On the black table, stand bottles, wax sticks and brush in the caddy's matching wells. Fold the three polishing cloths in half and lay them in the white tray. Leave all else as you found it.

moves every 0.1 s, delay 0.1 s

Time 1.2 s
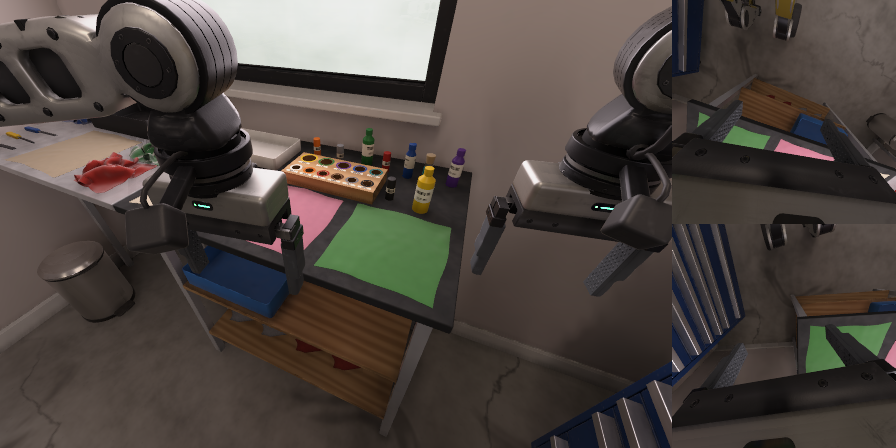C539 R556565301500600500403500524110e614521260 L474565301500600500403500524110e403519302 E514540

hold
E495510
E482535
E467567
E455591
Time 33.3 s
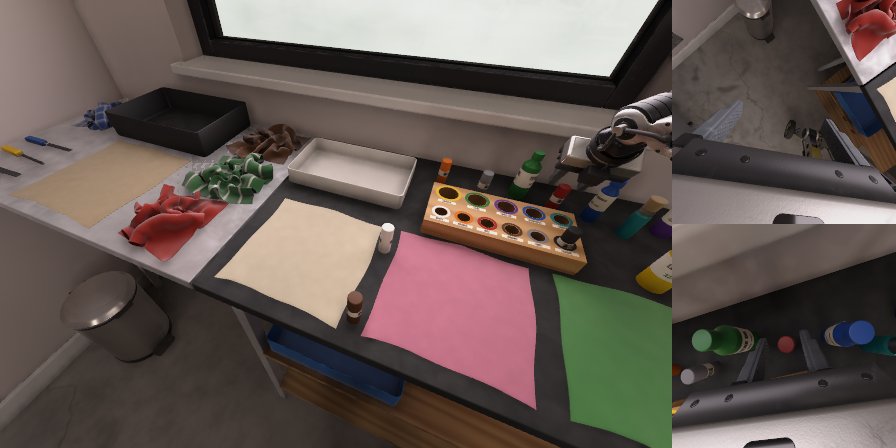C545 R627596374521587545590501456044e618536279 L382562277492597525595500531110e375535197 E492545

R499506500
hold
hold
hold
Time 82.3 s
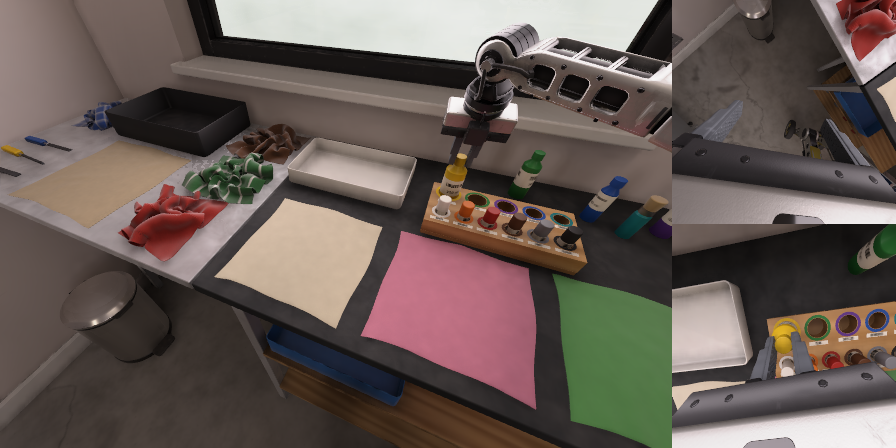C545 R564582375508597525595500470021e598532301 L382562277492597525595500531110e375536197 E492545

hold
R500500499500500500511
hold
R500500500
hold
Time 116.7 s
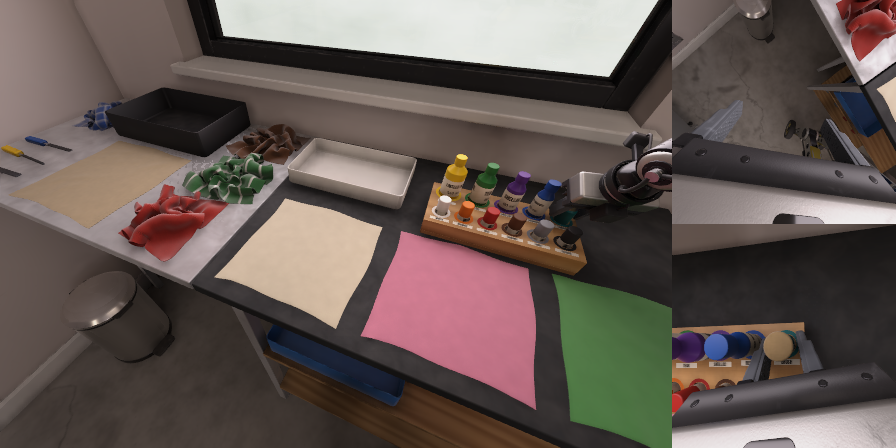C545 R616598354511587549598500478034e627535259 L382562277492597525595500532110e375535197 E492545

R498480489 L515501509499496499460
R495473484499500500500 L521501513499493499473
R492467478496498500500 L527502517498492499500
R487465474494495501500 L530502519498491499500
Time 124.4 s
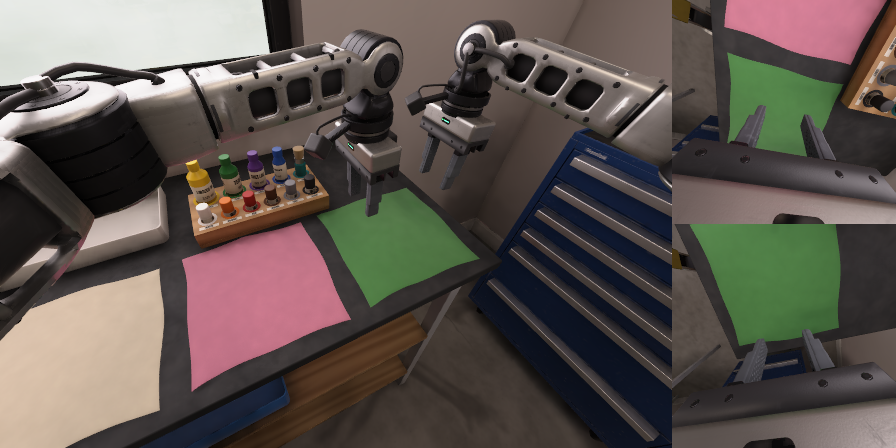C545 R547583360492600496456500590050e593536304 L511583342503600502456500590050e451530298 E492545

R501534500 L501534502
R501534500 L501534502500501500500
R502533500 L502533501e504513498
R501530500 L502530501
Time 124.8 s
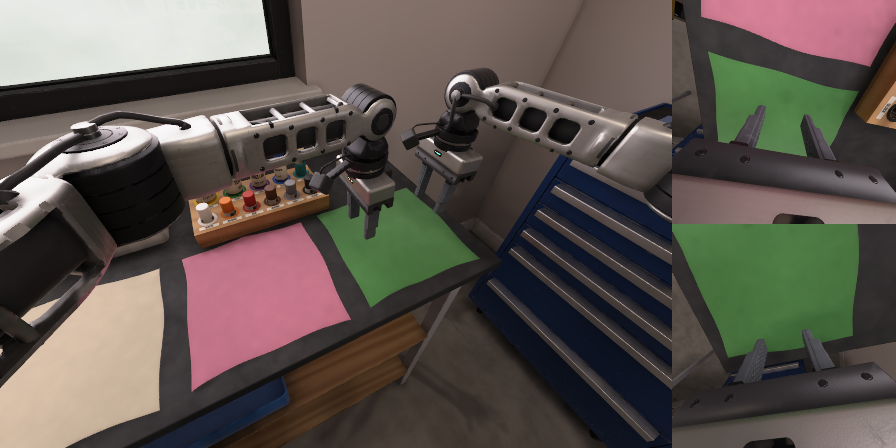C545 R548598360492600496456500590050e593543303 L512598342503600501456500590050e453538297 E492545

R501526500 L501526501
R501519501500501500500 L500518501
R501512500 L500511500
R500505500 L501505500
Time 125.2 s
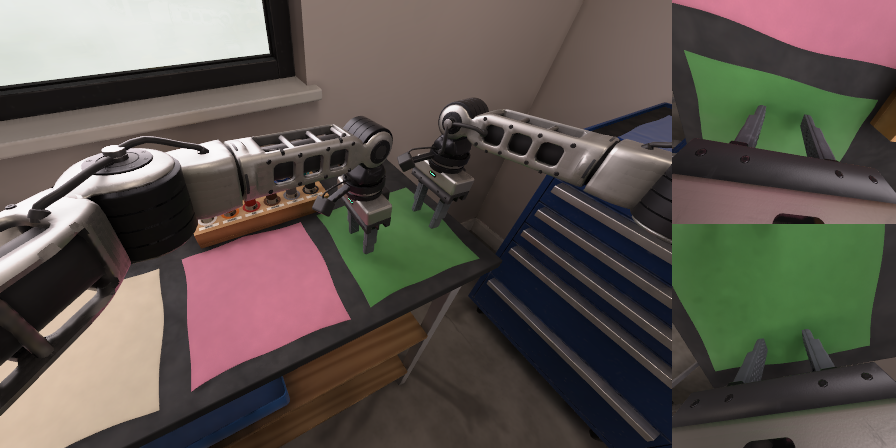C545 R548608360492600496457500590050e593547302 L512608343503600501457500590050e455543297 E492545

R500502500 L501503500
R500502500 L500502500
R500503500 L500503500
R500504500 L500504500
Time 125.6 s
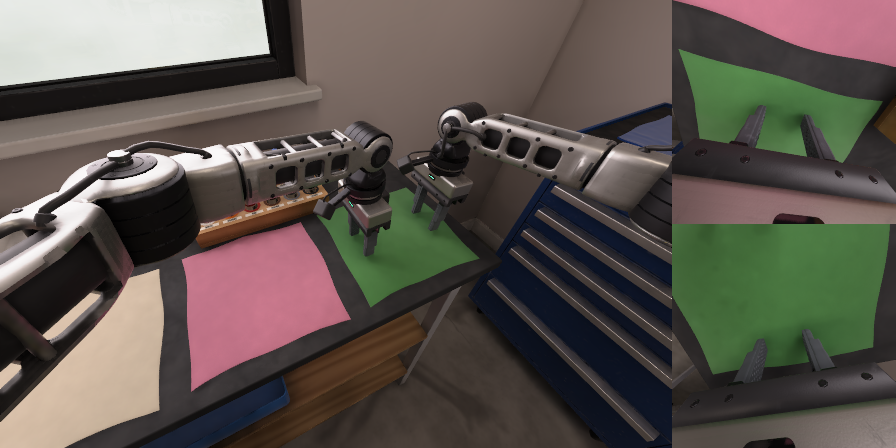C545 R548609360492600496457500590050e592548302 L512609343503600502457500590050e455544297 E492545

R500504500 L500504500
R500504500 L500504500
R500503500 L500503500
R500503500 L500502500
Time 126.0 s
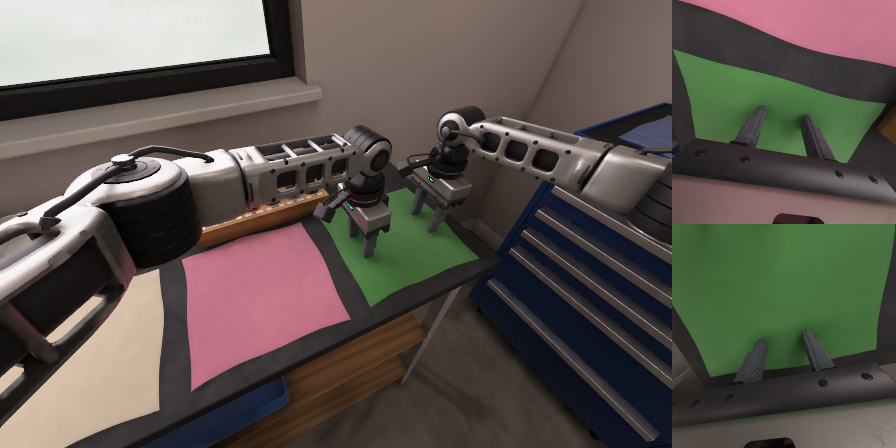C545 R548611360492600496457500590050e592548302 L512611343503600502456500590050e455545296 E492545

L500503500
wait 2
R500503500500500500495 L500502500500500500495
hold
R500502500500500500495 L500502500500500500495
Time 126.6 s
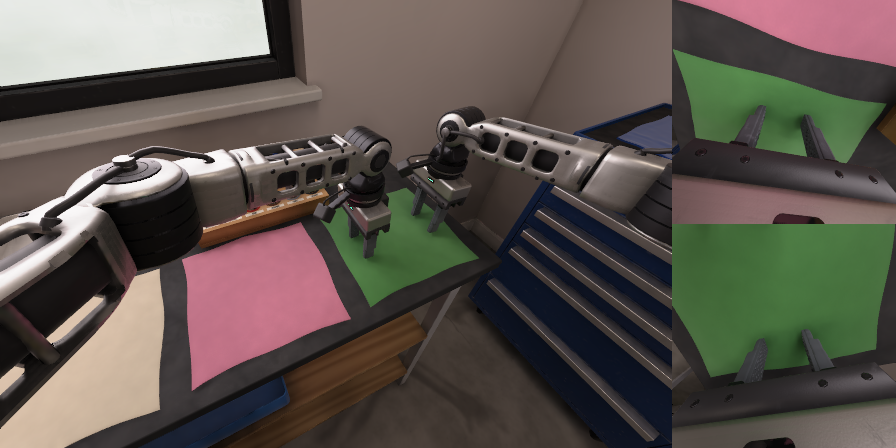C545 R548611360492600496457500590046e592549303 L512611343503600502456500590045e456545297 E492545

hold
R500502500500500500495 L500502501500500500495
hold
R500502500500500500495 L500502500500500500495
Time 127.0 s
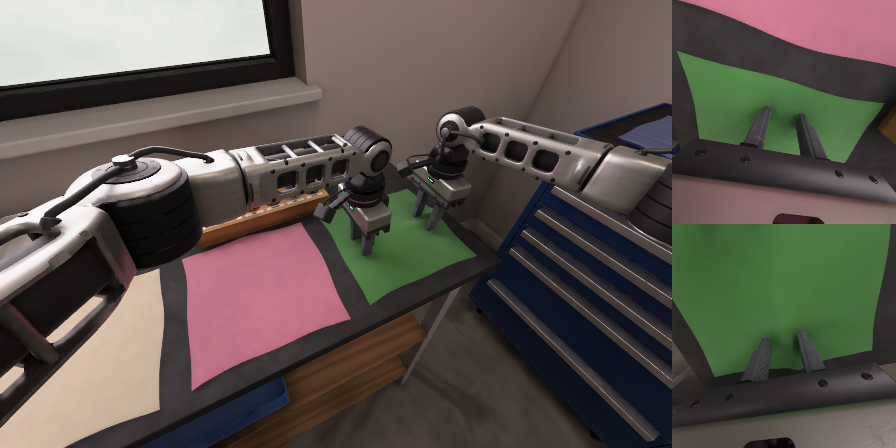C545 R548611360492600497457500590036e592549303 L512611343503600502457500590036e456545296 E492545

hold
R500502501500500500495 L499502501500500500495
hold
R500502500500500500495 L499502501500500500495
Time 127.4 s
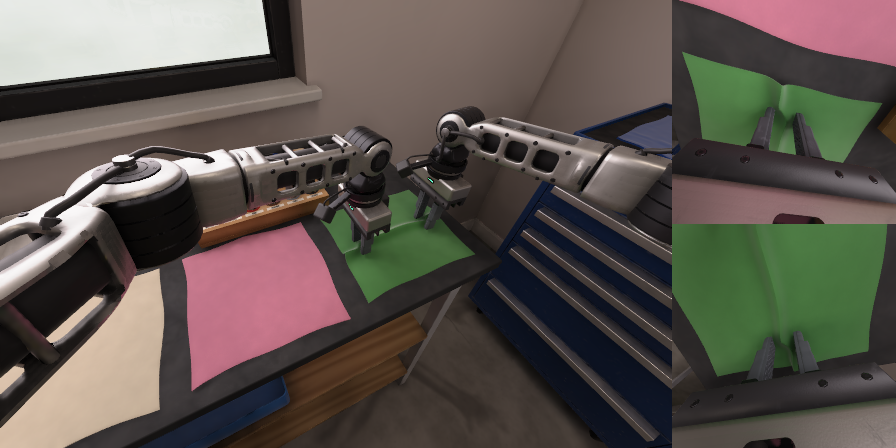C545 R548611360492600497457500590027e592548303 L512611343503600502457500590027e456545296 E492545

hold
R501502500499500500495 L500502500500500500495
hold
R500502500500500500495 L500502500500500500495
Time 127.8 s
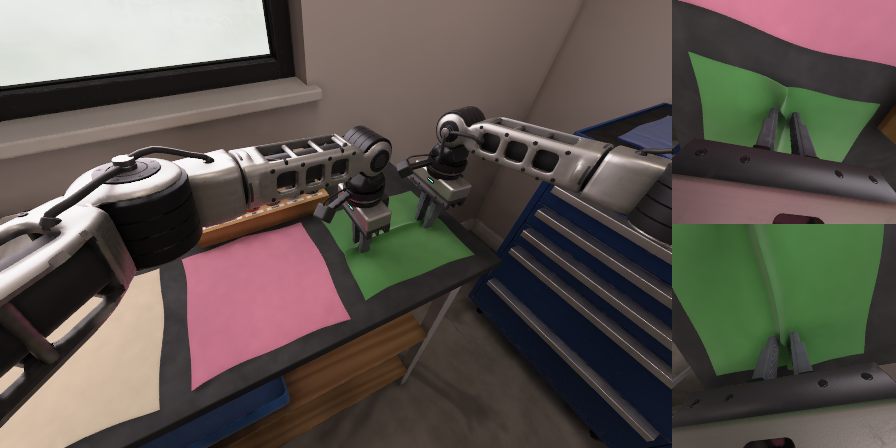C545 R548611360492600496457500590018e592548303 L512611343503600502457500590018e455545296 E492545

hold
R501502500500500500496 L499502501500500501496
hold
R501502500500500500497 L499502501500500500497
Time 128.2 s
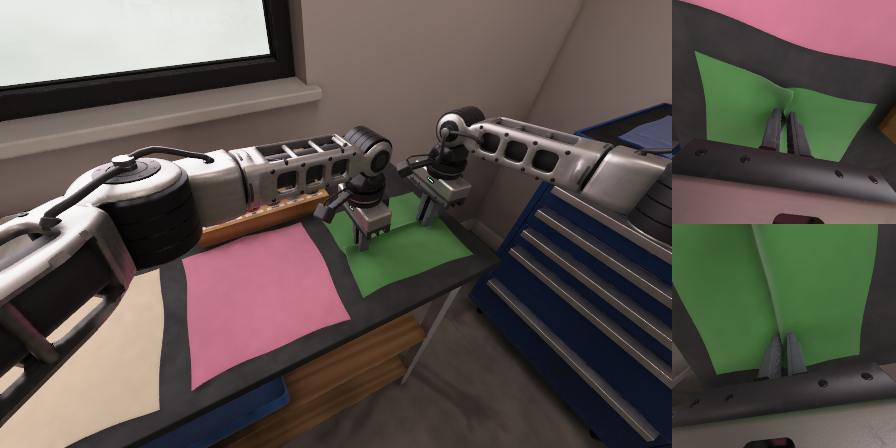C545 R548611360492600497457500590009e592548303 L512611343503600502457500590010e456545296 E492545

hold
R501502500499500500497 L499502500500500500497
hold
R501501500 L499500500
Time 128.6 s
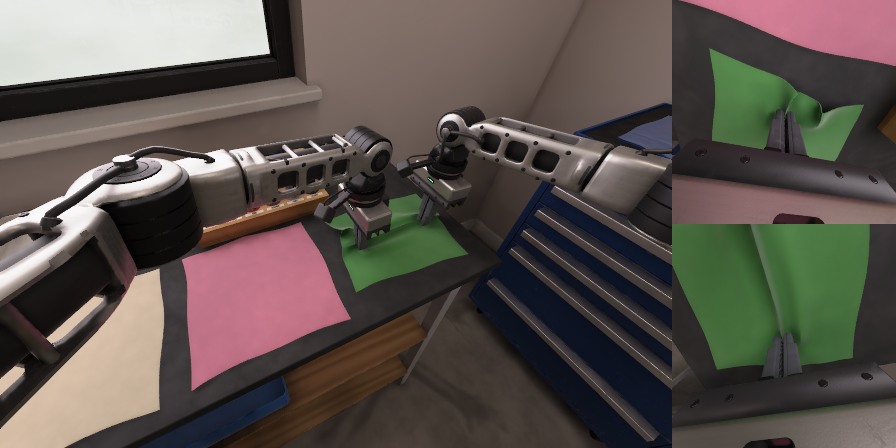C545 R548611360492600496456500590002e592548303 L512611343503600502457500590002e456545296 E492545

R501499500 L499499500
R501497500 L499497501
R501494500500500500504 L499494500500500500504
R501490500 L500490500
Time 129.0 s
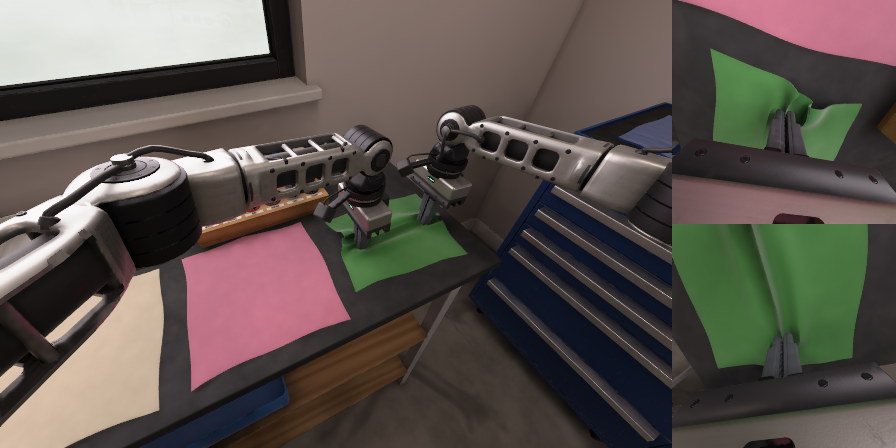C545 R548610360492600496456500590002e592548302 L512610343503600502457500590002e455545296 E492545

R501487501 L500488500
R500485501 L500485500
R500483500 L499483500
R500481500 L499481500
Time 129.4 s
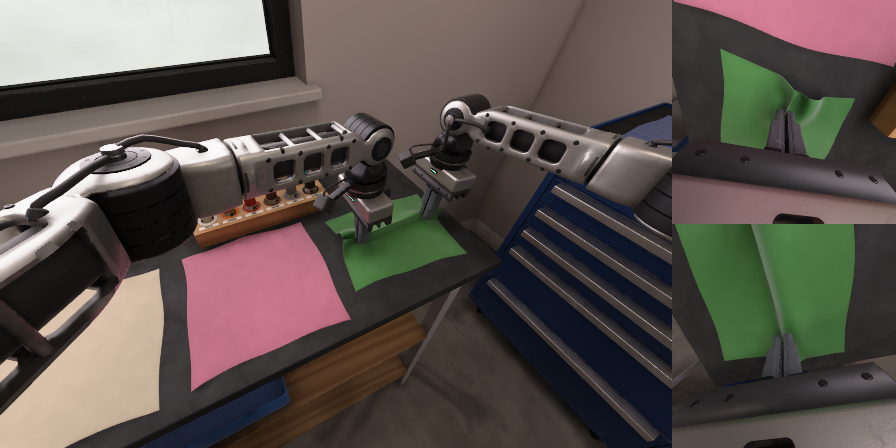C545 R548605360492600496456500590002e593546303 L513605343503600502457500590002e454542297 E492545

R501480500 L499480500
R501479500 L499479500
R500479500 L500479500
R500479501 L500480499e500485501
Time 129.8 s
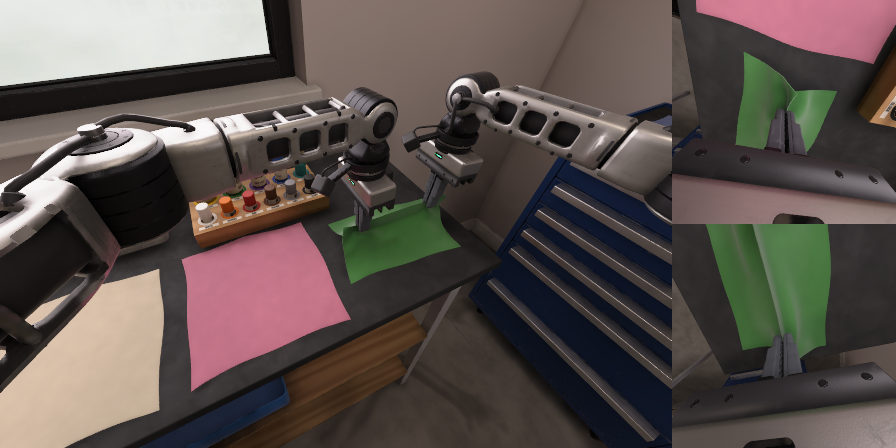C545 R548596360492600496456500590002e594543303 L512596343504600502457500590002e453538297 E492545

R501480500 L500480499e500485501
R501480500 L499480500
R500480500 L499479500
R500480501 L499480500
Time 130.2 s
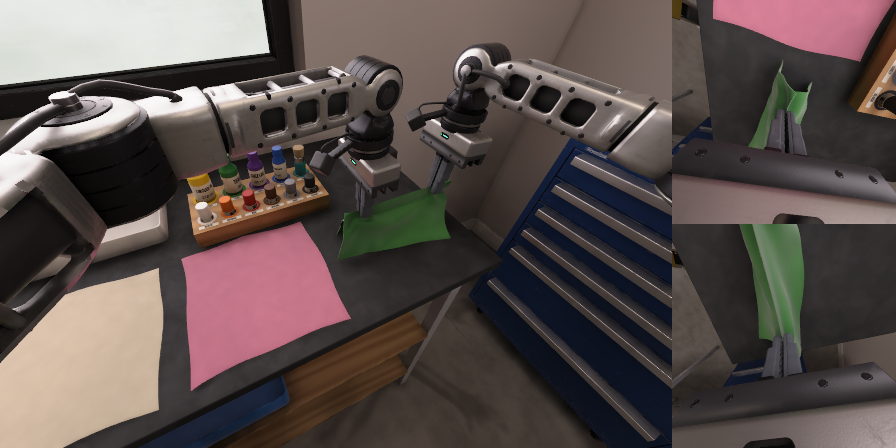C545 R548587360492600496456500590002e594539303 L512587343504600502457500590002e453532298 E492545

R501482501 L499482500
R501484501 L500485500
R501487500 L500487500
R501491500 L499490499
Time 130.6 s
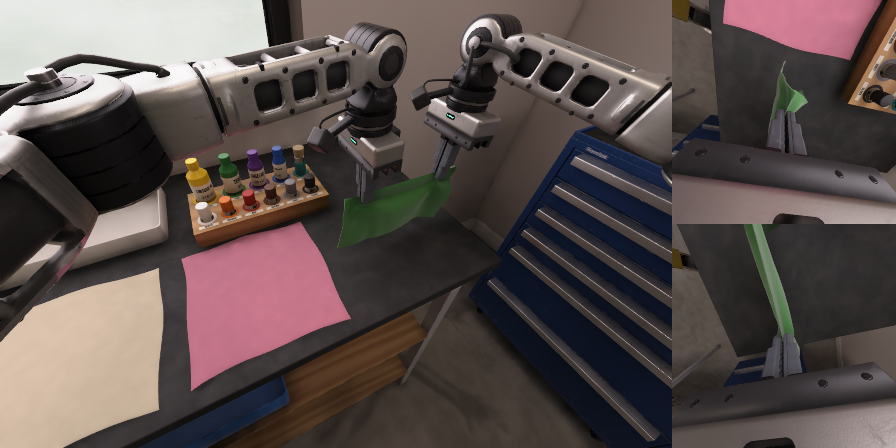C545 R548579360492600496456500590002e593536304 L512579343504600502457500590002e453528297 E492545

R500494500 L499494499
R500497501 L499498500
hold
L500500500
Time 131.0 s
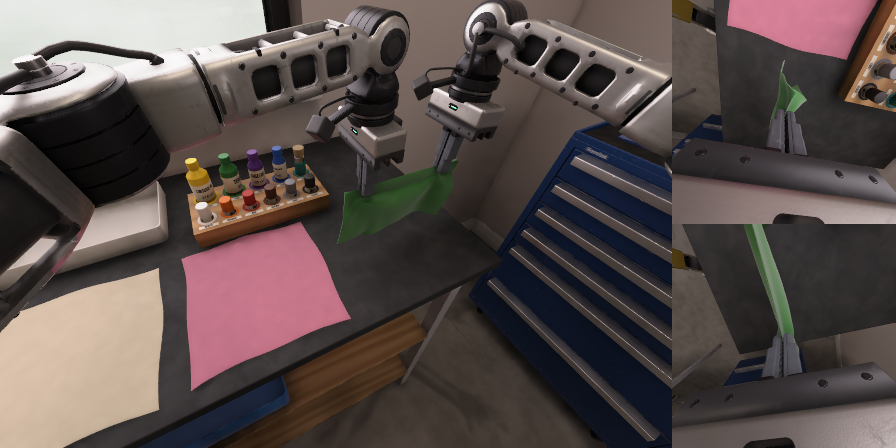C545 R548576360492600496456500590002e593534304 L512576343504600502457500590002e454527297 E492545

hold
hold
hold
hold
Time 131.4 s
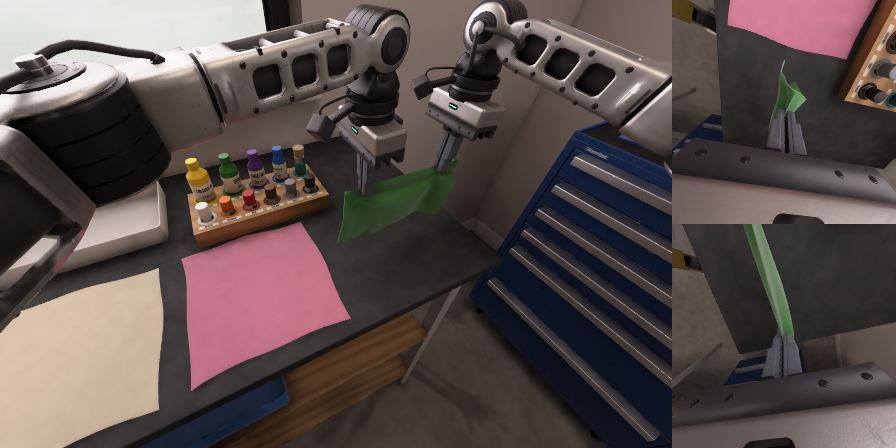C545 R548576360492600496456500590002e593534304 L512576343504600502457500590002e454527297 E492545

hold
R498500498501501499500 L497501498
R495500495501502499500 L493500496500501501500
R489498490500503500500 L487498493500502500500
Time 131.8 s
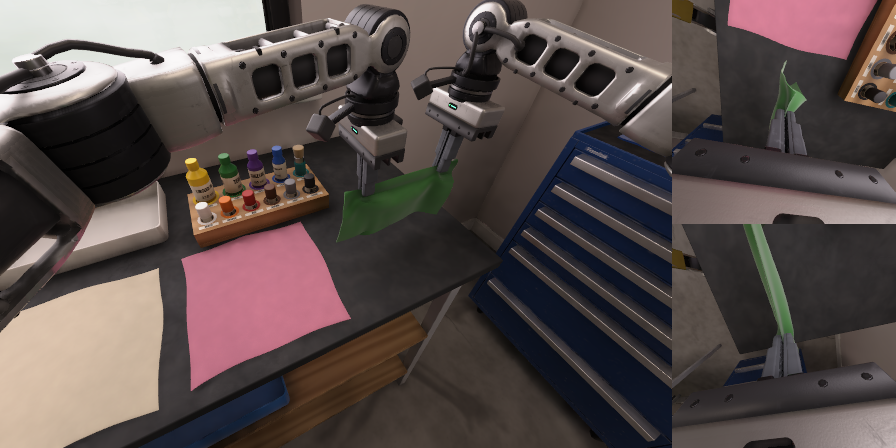C545 R548576360492600496457500590002e593534304 L512576342503600502457500590002e453527297 E492545

R484497486500503500500 L482497490499504500500
R480496483500504500500 L477496488499505500500
R477496480500505500500 L474495486499505501500
R476496479499505500500e498496501 L473495486500505501500e469495498
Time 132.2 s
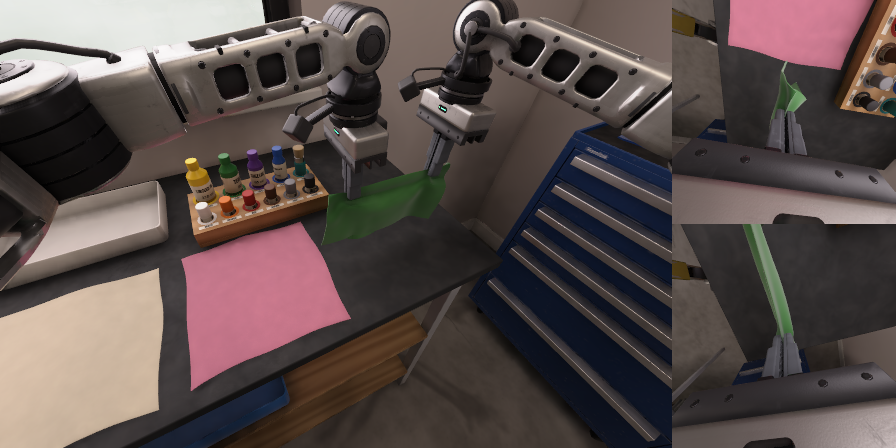C545 R542574354492600497461499592002e593535304 L505574339504600502461500592002e443527298 E492545

R476496479499505500500 L473495486500505500500
R475496479500505500500 L474495486499505500500
R475496479500505500500 L474495486499505501500
R476495479500505500500 L474495486499505501500
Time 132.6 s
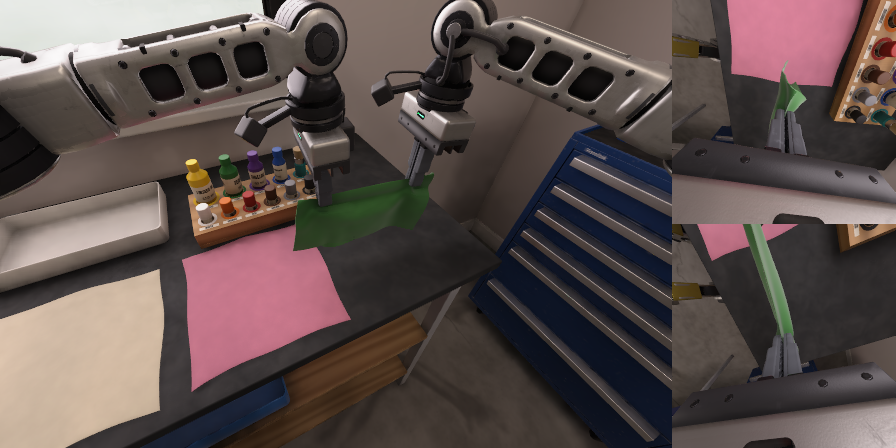C545 R531573345492600498468500595002e592534304 L494573332504600502468500595002e429526296 E492545

R475495479500505500500 L474495485499505500500
R475495479500505500500 L473495485499505500500
R475495479500505500500 L473495486500505501500
R476496479500506500500 L474495486500505501500
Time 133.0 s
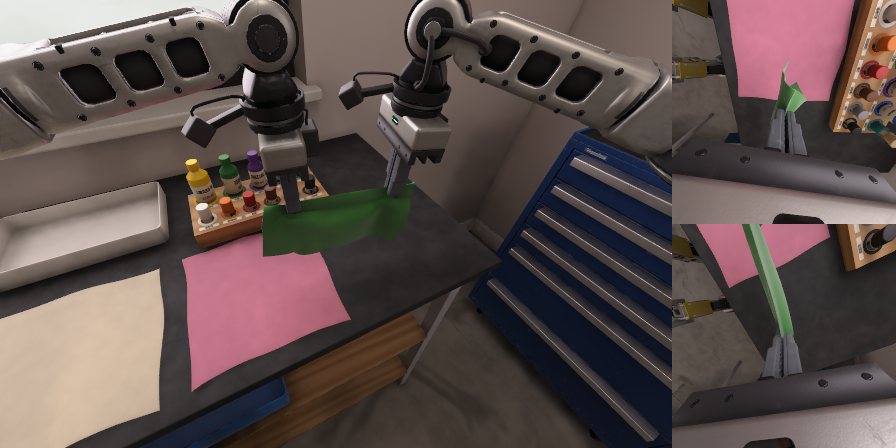C545 R521571336492600498475499597002e588533306 L482570326504600501476500597002e417526292 E492545

R476496479500505500500 L474494486499505500500e475496487
R478496481500504500500 L476495488499504500500
R482496484499504499500 L480496490500504501500
R487497489499503499500 L486497492
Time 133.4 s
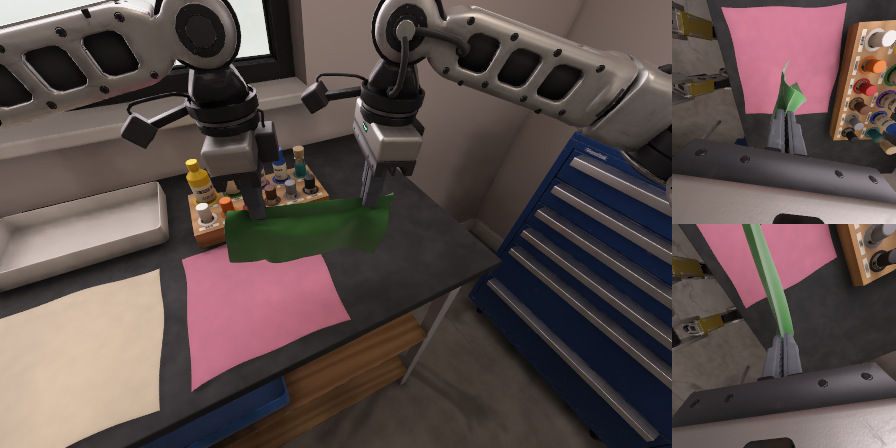C545 R511569327491600500482499598002e583532309 L471568320504600501482500598002e406525287 E492545

R492499493500502500500 L491498495
R497500496 L495500498499501500500
hold
hold
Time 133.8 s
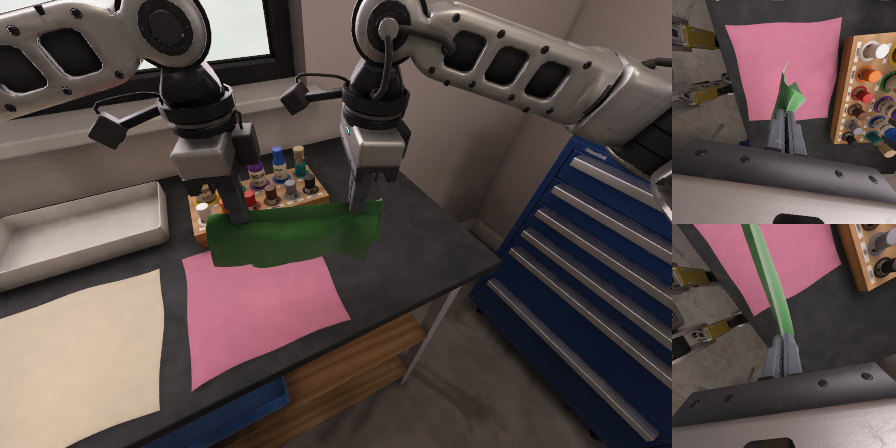C545 R507568324492600499486499599002e580532310 L467567318503600500485500599002e403526284 E492545

L500500500
hold
hold
B500500503
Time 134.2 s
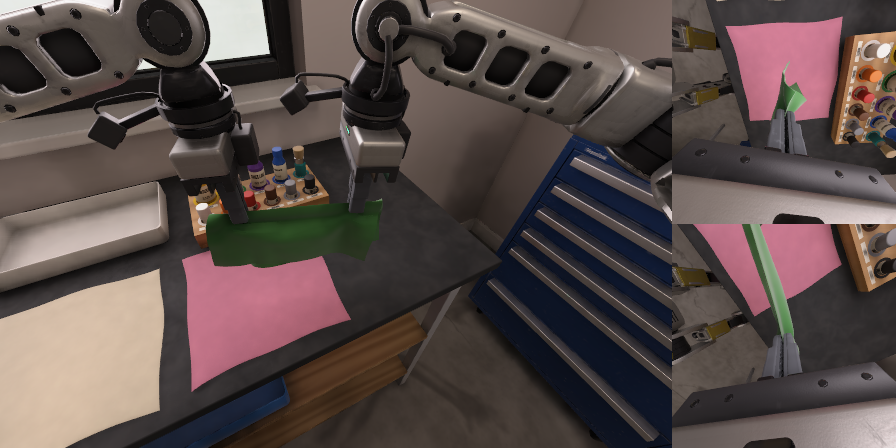C545 R507568324491600499486499599002e580532310 L467567318504600500485501599002e402526284 E492545

B500500508
B499500514
B499500520
R500500500 L499500500 B499500526
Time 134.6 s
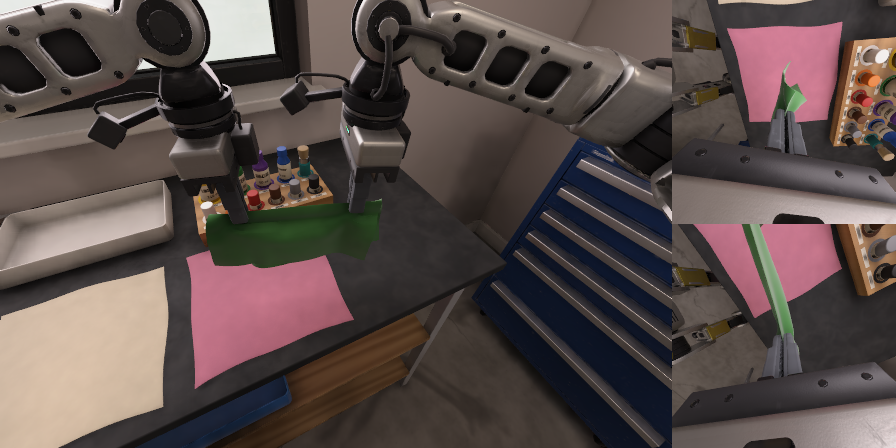C545 R507568324491600499486499599002e579532310 L467567318504600500485501599002e402526284 E492545

B499500531
B498500536
L499500500 B498500541
B498500546
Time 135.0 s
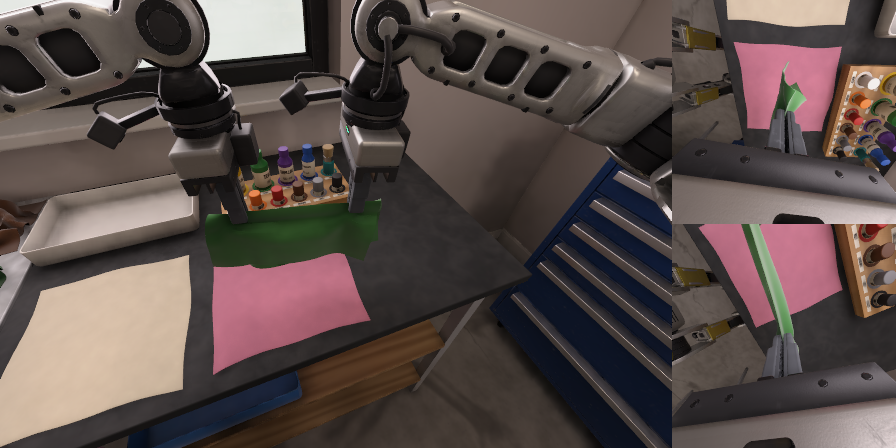C545 R506568324491600499486499599002e579532310 L467567317504600500485501599002e402526284 E492545

R500501500 B498500551
B497500556
L499500500 B497500560
R500500500 B497500564
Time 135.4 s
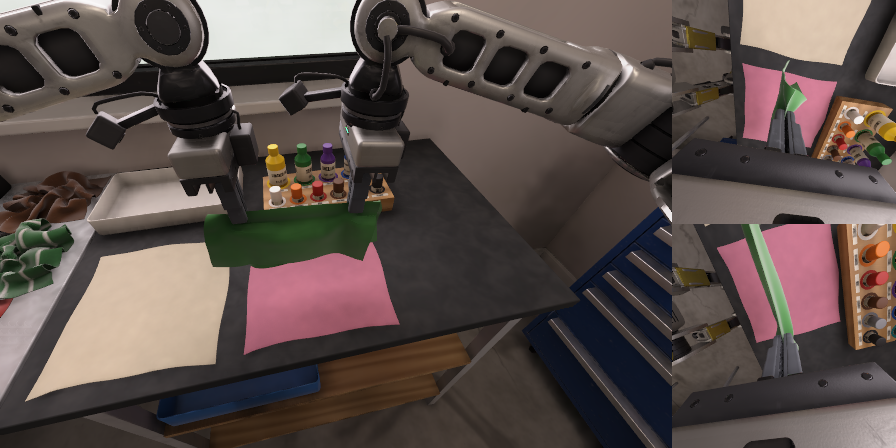C545 R506568324491600499486500599002e579532310 L467567317504600500486501599002e402526284 E492545

B497500568
B497499571
L499500500 B496499574
B496500577
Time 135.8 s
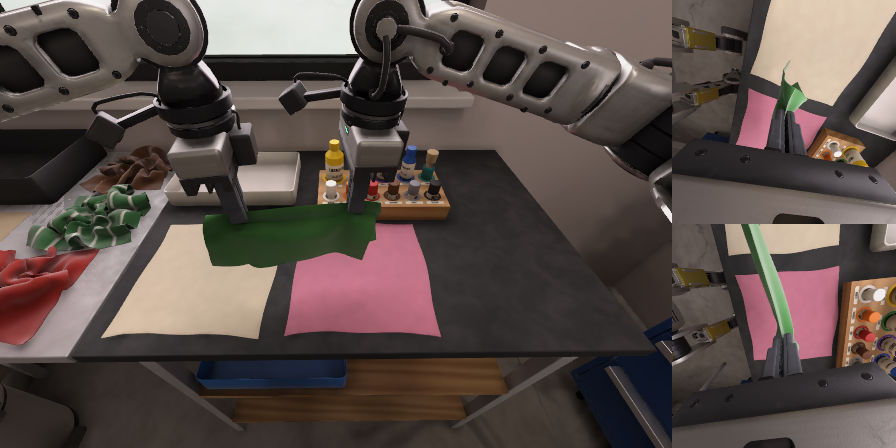C545 R506568324492600499486500599002e579532310 L467567318504600500486501599002e402526284 E492545

B496500580
B497500581
L500500500500499501500 B496500583
B496500584
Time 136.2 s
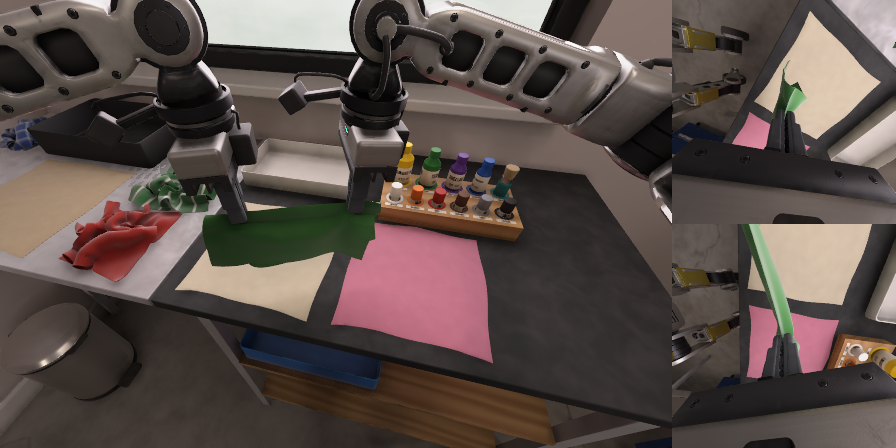C545 R506568324492600499486500599002e579532310 L467567318504600500485501599002e402526284 E492545

B496499585
B496499586
B496500586
B496500585
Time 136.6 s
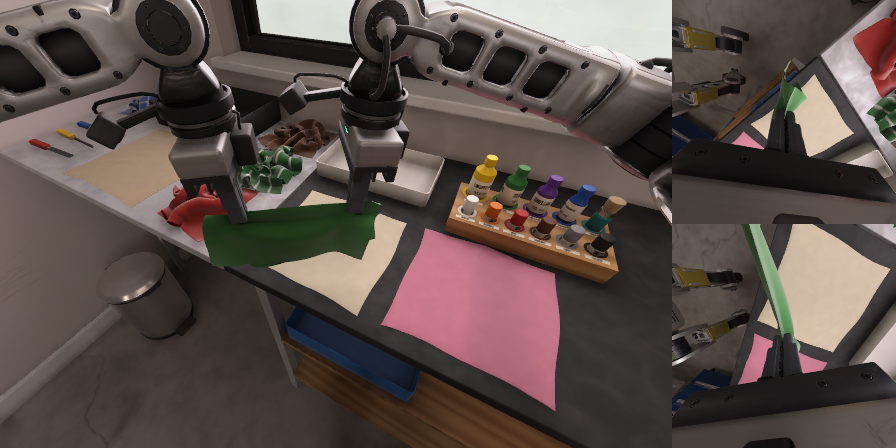C545 R506568324492600499486500599002e579532310 L467567318503600500485500599002e402526284 E492545

B496500585
B496500584
B496500582
B497499580
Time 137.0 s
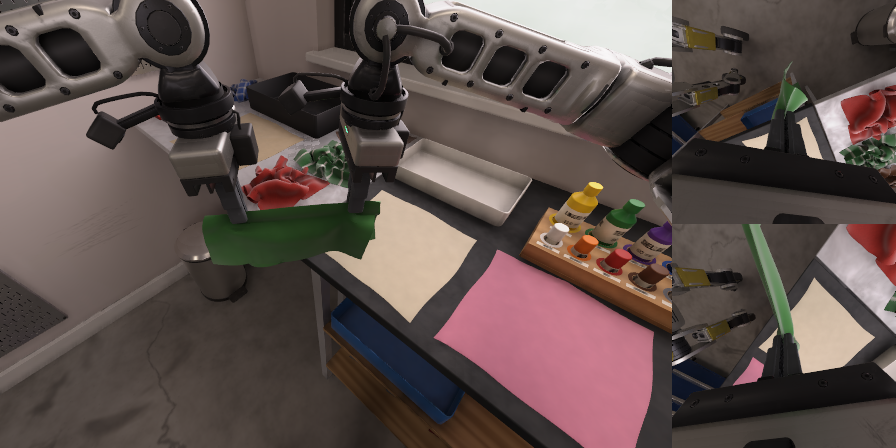C545 R506568324492600499486500599002e579532310 L467567318503600500485500599002e402526284 E492545

B497499578
B496500575
B496500572
B497500569
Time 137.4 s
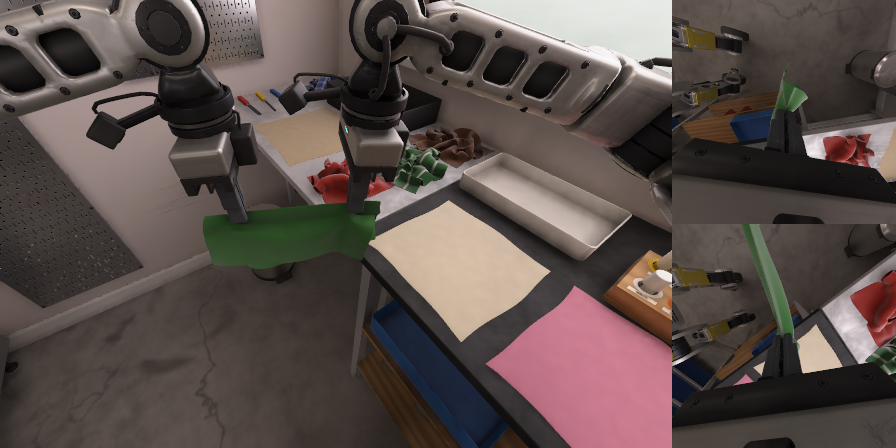C545 R506568324492600499486500599002e579532310 L467567318503600500485500599002e402526284 E492545

B497500566
B497500562
B497500558
B498500553
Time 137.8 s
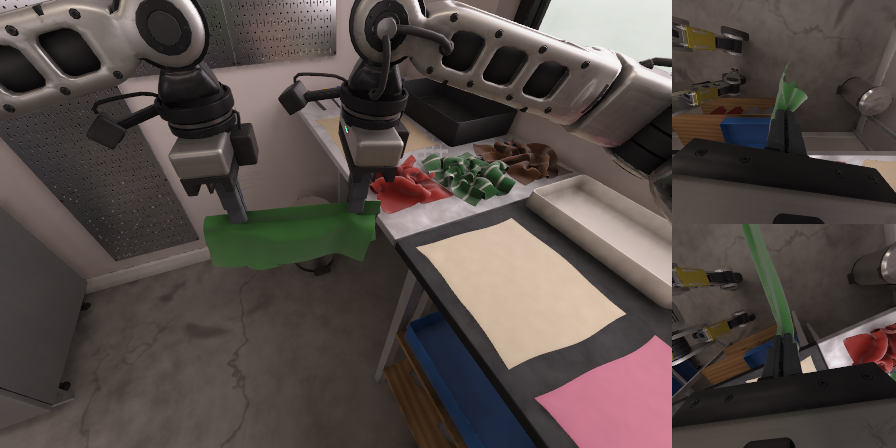C545 R506568324492600499486500599002e579532310 L467567318503600500485500599002e402526284 E492545

B498499548
B498499543
B498500538
L500500500 B499500533
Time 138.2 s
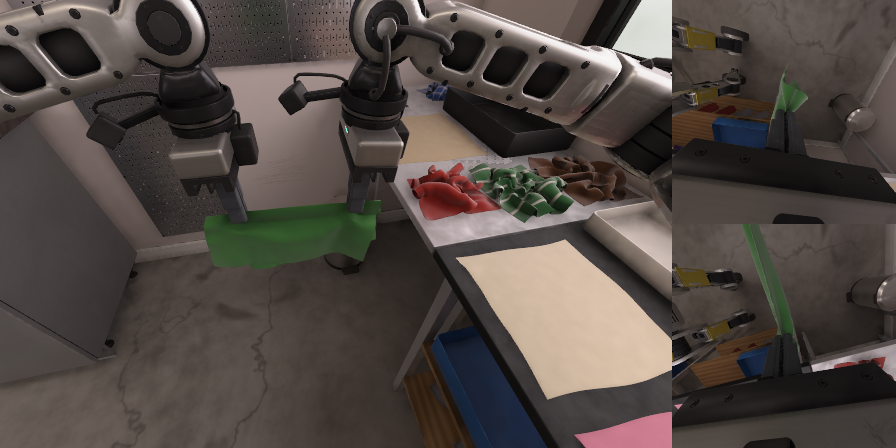C545 R506568324492600499486499599002e579532310 L467567318503600500485500599002e402526284 E492545

R501501500 B499500528
B499500522
B499500516
R502500500 L500500500500501500500 B499500511
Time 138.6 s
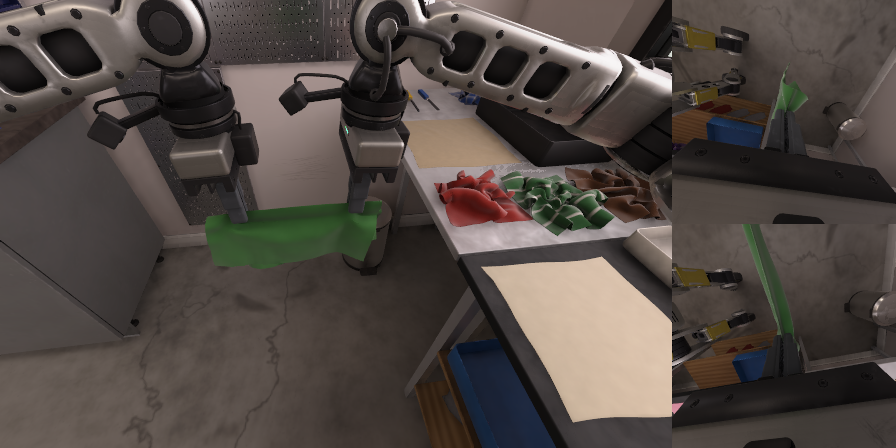C545 R506568324492600499486499599002e579532310 L467567318503600500485500599002e403526284 E492545

hold
B507500501
B520500500
B535500500
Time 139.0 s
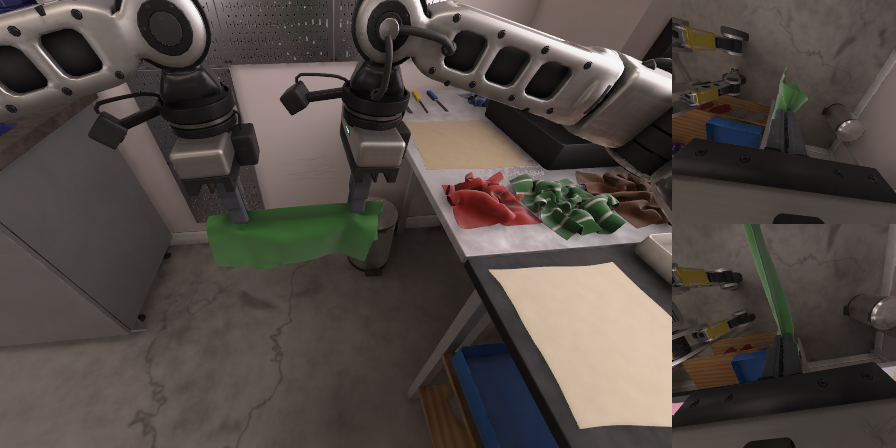C545 R507568324491600500486499599002e579532311 L467567318503600500486500599002e402526285 E492545

R500502503 B547500500
B555500500
B557500500
B553500500
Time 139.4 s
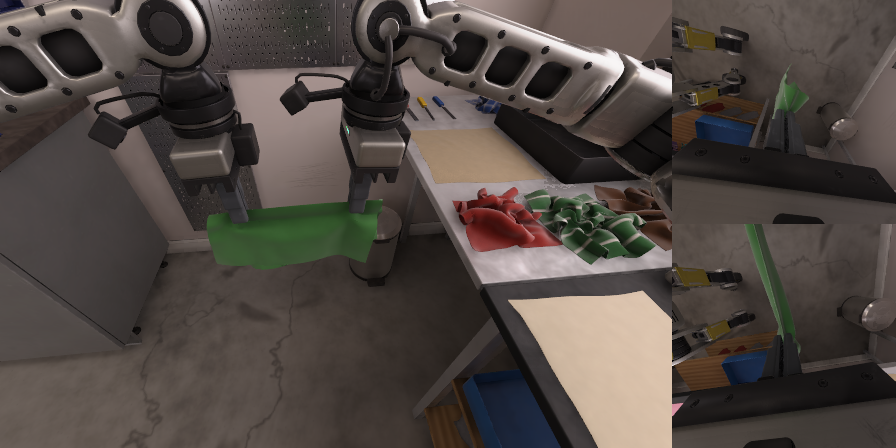C545 R507568324491600499486499599002e580532310 L467567318503600500486500599002e403526285 E492545

B545500501
B532500501
B516500500
B504500498
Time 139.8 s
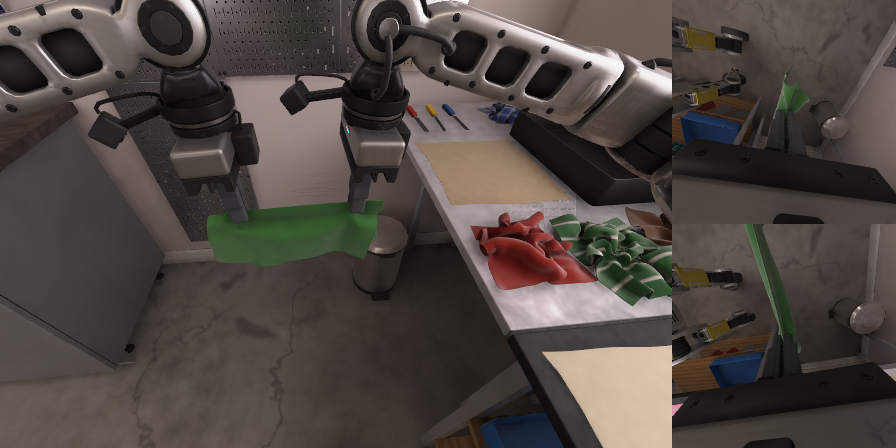C545 R507568323491600499486500599002e580532309 L467568318503600500486501599002e403526284 E492545

B499500493
B499500486
B501500479
L500500500 B503500473
